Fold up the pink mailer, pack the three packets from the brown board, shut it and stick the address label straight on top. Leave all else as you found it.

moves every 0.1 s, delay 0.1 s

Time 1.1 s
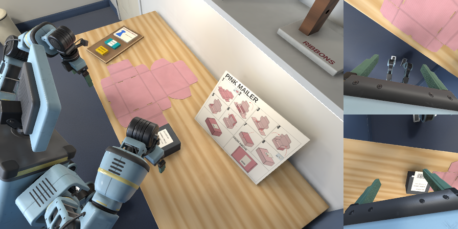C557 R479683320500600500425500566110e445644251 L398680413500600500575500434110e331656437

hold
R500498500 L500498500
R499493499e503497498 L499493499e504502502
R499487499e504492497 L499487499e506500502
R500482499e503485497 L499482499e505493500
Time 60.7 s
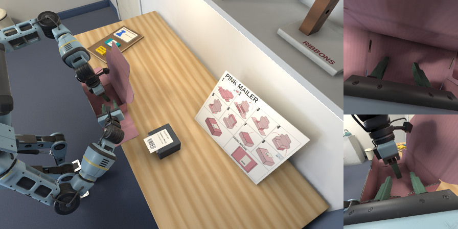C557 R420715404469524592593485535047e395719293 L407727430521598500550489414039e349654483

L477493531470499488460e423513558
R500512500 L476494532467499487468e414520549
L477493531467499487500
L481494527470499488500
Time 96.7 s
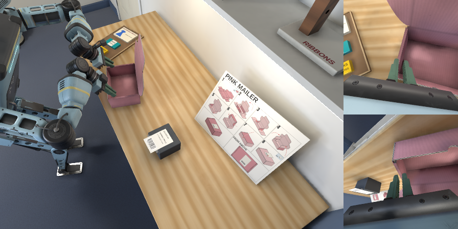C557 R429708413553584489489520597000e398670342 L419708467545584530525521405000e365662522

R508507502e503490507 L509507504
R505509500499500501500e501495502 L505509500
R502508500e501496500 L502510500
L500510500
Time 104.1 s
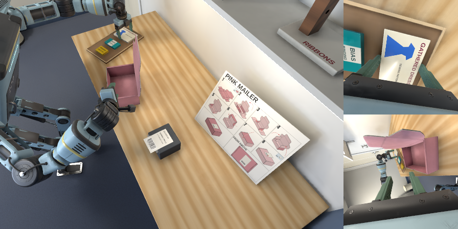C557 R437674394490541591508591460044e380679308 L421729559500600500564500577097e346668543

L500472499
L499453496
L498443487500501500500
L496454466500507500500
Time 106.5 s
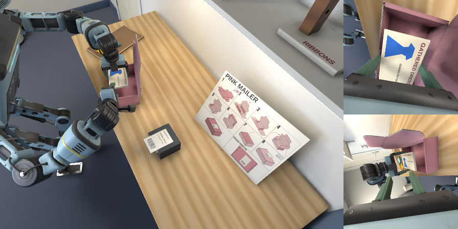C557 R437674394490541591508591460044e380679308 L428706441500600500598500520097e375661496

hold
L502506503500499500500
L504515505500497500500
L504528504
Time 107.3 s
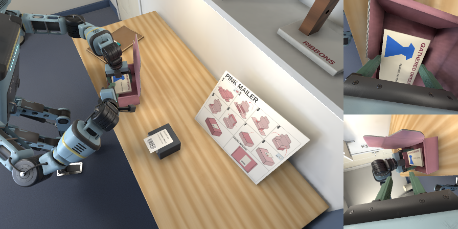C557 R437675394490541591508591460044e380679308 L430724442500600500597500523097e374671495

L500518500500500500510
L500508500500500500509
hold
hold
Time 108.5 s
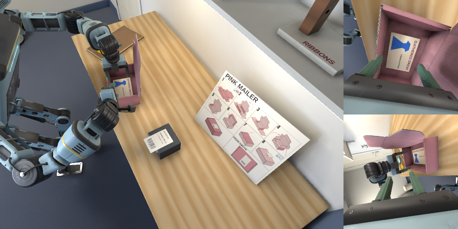C557 R437675394490541591508591460044e380679308 L424707450500600500597500523071e372663507

L475493560500491501500
L479498560500489501500
L480500562500488501500
L481501563500488501500
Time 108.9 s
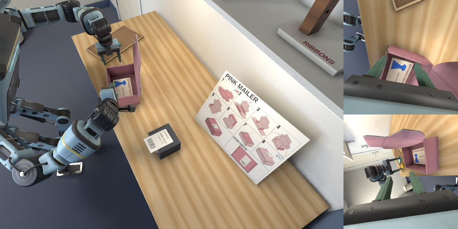C557 R437675394490541591508591460044e380679308 L416704473501600500594499534071e360663529

L482501563500489501500
L484502562500487500500
L485502562500485500500
L485502562500484500500
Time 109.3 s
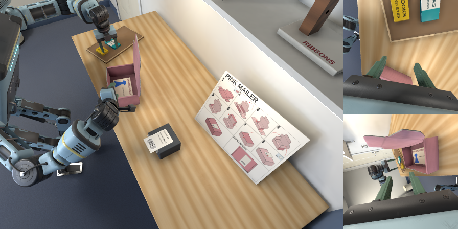C557 R437675394490541591508591460044e380679308 L409705500500600500586500552071e344664546

L486502562500484501500
L487504563500481501500
L488508559501480500500
L490523547501487500500
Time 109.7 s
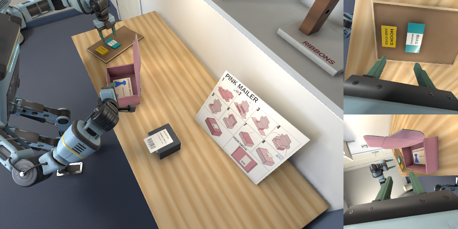C557 R437675394490541591508591460044e380679308 L403706526500600499569501572071e330663554

L493536532500495500500
L497528516e491504503
L499510505
hold
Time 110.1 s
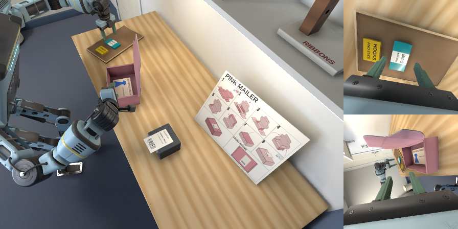C557 R437674394490541591508591460044e380678308 L401717538500600499563500578071e326665556

L500500500
L501502500
L502509497500501500500
L503517494500503500500
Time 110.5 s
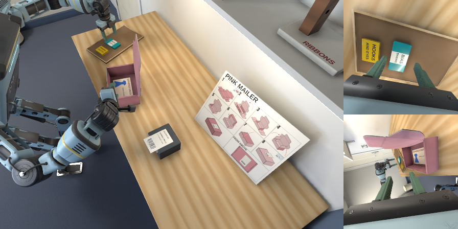C557 R437675394490541591508591460044e380679308 L401719538500600500563500577071e326665556

L503522496
L501523499
L500519500
L500514500501500500472
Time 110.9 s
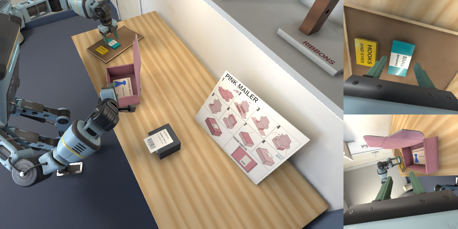C557 R437675394490541591508591460044e380679308 L402728537500600500565500576071e327669555

L500507500
L500502500500500500500
hold
L500498500
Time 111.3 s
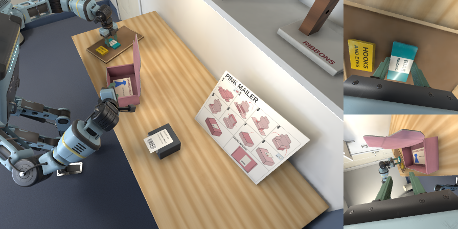C557 R437674394490541591508591460044e380679308 L402730536500600500565500576053e327669555

L500486500
L500471499
L501454496
L502445489500502500500
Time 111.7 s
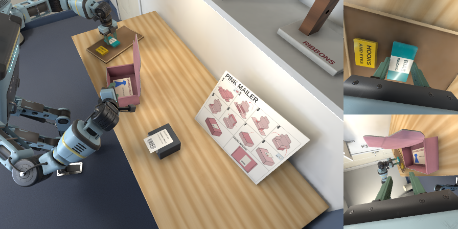C557 R437674394490541591508591460044e380679308 L402718536500600500565500576053e327666555

L506456469500509500500
L510475448500517501500
L513489436500521501500e534498482
L513496435500521500500e536499478
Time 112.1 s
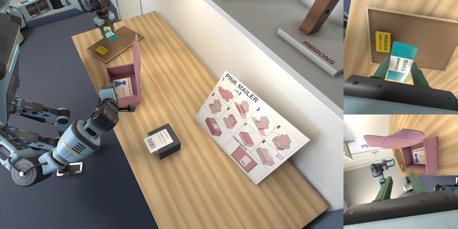C557 R437675394490541591508591460044e380679308 L405705517500600500579500561053e337663551

L513499434500521500500e535502475
L515500434499520500500e538502469
L517501434499516500500
L519500436500512500500
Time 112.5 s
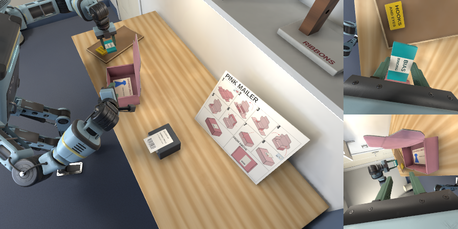C557 R437674394490541591508591460044e380678308 L411705492500600500592500538053e353663538

L521500436500511500500
L522501437500510499500
L524503437500507499500
L523504442
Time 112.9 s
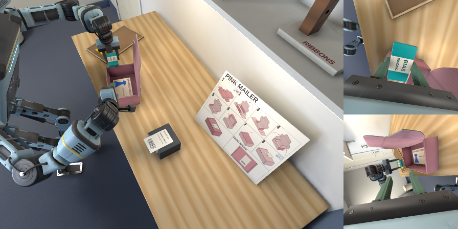C557 R437675394490541591508591460044e380679308 L421705461500600500597500523053e368663516

L514504464
L505502488
L501500501
hold
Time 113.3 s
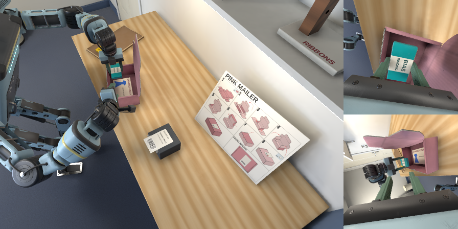C557 R437675394490541591508591460044e380679308 L424706452500600501598500522053e372663508

hold
hold
L501507501500501500500
L503515502500502500500
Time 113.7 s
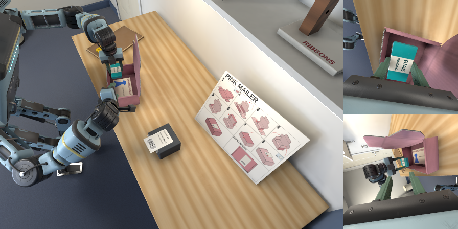C557 R437674394490541591508591460044e380679308 L424707452500600500598500522053e372663508

L502525502
L501531501
L500535501
L500534500
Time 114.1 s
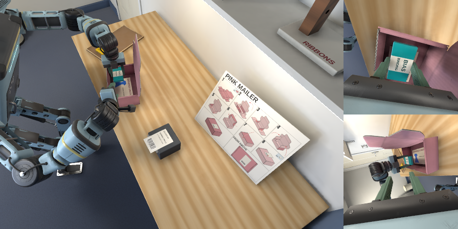C557 R437675394490541591508591460044e380679308 L425720453500600500598500521053e371669507

L500526500
L500517500500500500516
L500508500
hold
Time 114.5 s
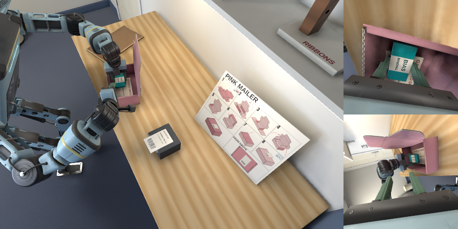C557 R437675394490541591508591460044e380679308 L425728453500600500598500521068e370673507

hold
L500497500
L500482500
L499466500
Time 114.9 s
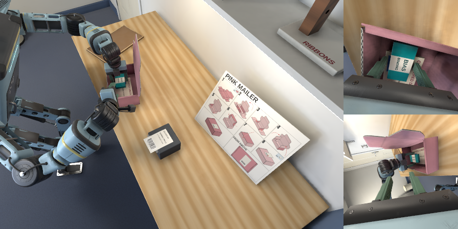C557 R437675394490541591508591460044e380679308 L425725453500600500598500521069e370672507

L499458499
L497459503500500500497
L490466524500499500500
L481476547500496500500
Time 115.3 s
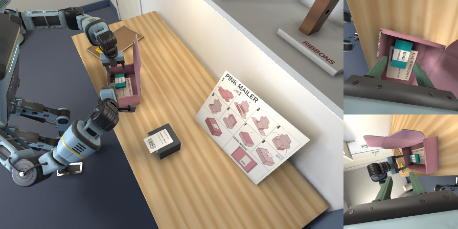C557 R437675394490541591508591460044e380679308 L423708456500600500598499521066e370664512

L478487561499491501500
L478495565499487501500
L478500565500485501500
L475501563500485501500
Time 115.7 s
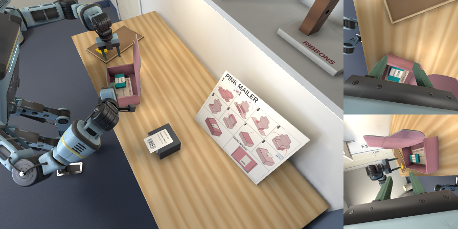C557 R437675394490541591508591460044e380679308 L413705486500600500592500540066e357663534

L468502560500483500500
L461502556500480500500
L455504551500477501500
L454508545500476501500
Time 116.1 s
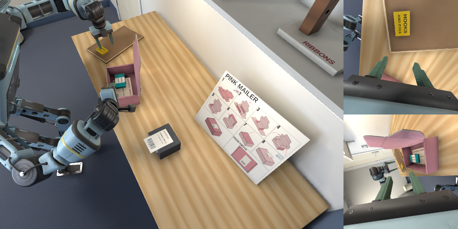C557 R437674394490541591508591460044e380679308 L396706510500600499575500566066e336664551

L462524536501482501500
L475537524501490500500
L488529512
hold
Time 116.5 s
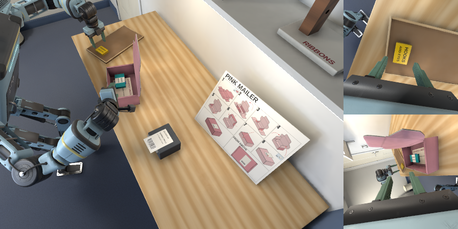C557 R437675394490541591508591460044e380679308 L387717519501600500566499575066e320666558

L500501500
hold
L500501500
R503499502499502506500 L501508502500499501500
R506498503498504512500 L501517504500498500500
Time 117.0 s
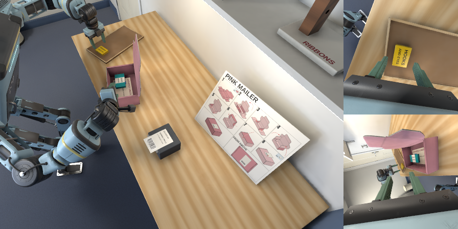C557 R437674394490541591505591459044e381678308 L387718519500600500565500576066e320666558

R508497504497505514500 L501523503
R508497504497506514500 L500523501e499504500
R507497504498506514500 L500519500500500500500
R507498503498505515500 L500514500500500500472
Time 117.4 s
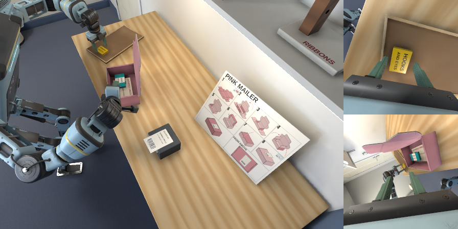C557 R440673396489542590485589456044e384676311 L387727520500600500564500577066e320668558

R508497503497505514500 L500507500
R508497504497505514500 L500500500
R507497504498505514500 L500486500
R507498504498505514500 L500472499
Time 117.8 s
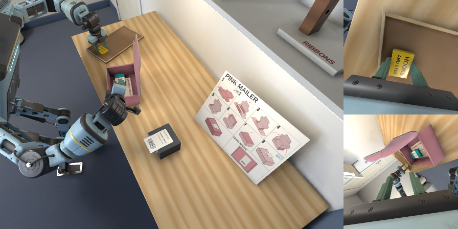C557 R444672397486543589461580455044e387673315 L387727520500600500564500576048e320668558

R507498503497505514500 L502455497
R507497504497506515500 L506446495500501500500
R508497504498506515500 L511457490500511500500
R508498504498505514500 L514476486500522501500
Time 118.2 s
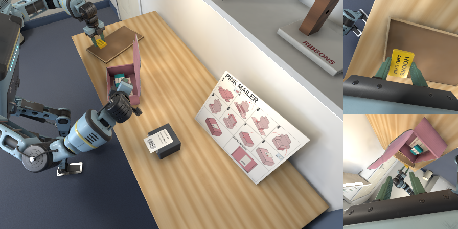C557 R447671399484543589441568457044e390670319 L389708517501600500569499572048e323663557

R508499503497505514500 L515490485500529501500
R508497503497505514500 L515495486500533500500e518498492
R507497504498505514500 L515498485500535500500e519497491
R507497504498505514500 L516498484500535500500
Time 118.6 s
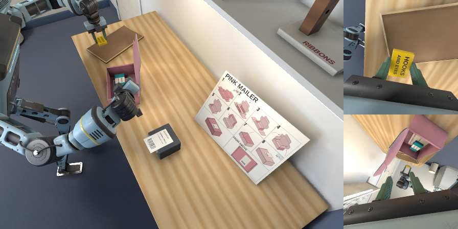C557 R451670400481543589425552459044e393667324 L396705511500600500594500533048e332663553

R507498504497506514500 L518500482500535500500
R507497503497506514500 L520500480500535500500
R506498503498505514500 L520500478500535500500
R506498503498505514500 L520499476500535500500
